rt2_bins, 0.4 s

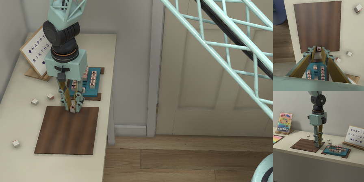R 650 -516 40, 0 0 -100, 98 -21 0, 27. Base. Camera 406 424 1035, 1 -71 -70, -100 -2 1

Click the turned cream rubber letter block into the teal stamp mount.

0 128 127 128 128 129 133 216 128 128 128
